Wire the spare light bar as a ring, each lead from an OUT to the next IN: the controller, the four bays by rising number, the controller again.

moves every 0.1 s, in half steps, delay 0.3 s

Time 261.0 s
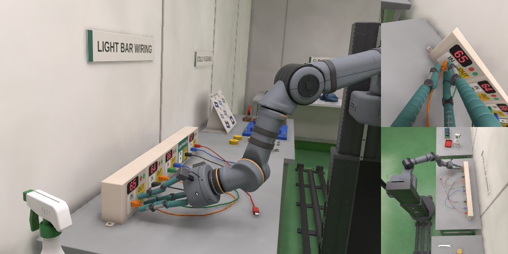C512 R473595467412541525461409511022e563512453

hold
hold
hold
hold
hold
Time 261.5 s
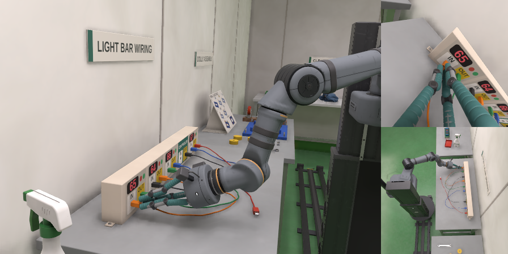C512 R473595467412541525461409511008e563512453

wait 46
R494500503
R487500506
R479498510
R471498511
R468498512
R466498514
hold
R471494511
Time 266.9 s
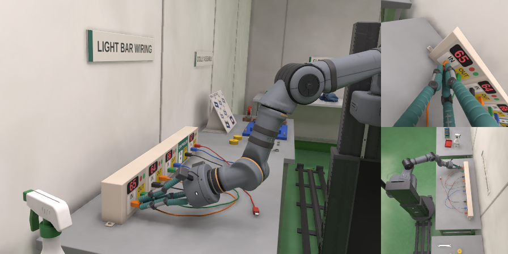C512 R473595467413542525459409511008e563512454

R479494508
R489496506
R494496503
R496496503
R498496502
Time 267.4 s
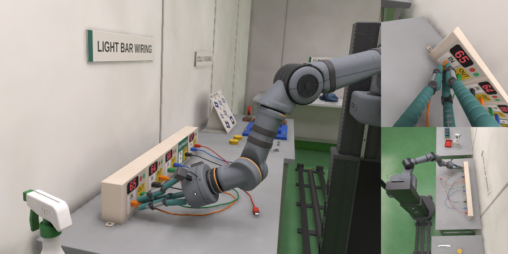C512 R473596467413542525459409511009e563512454

hold
hold
hold
R500498500
R502500500
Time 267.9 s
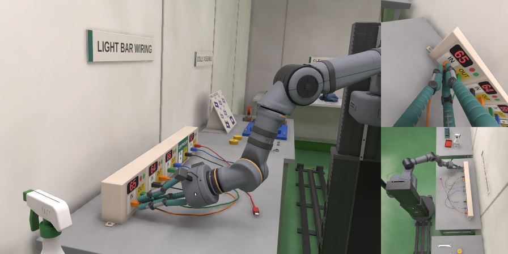C512 R473596467412541525460409511009e563512454

hold
R502502500
hold
hold
hold
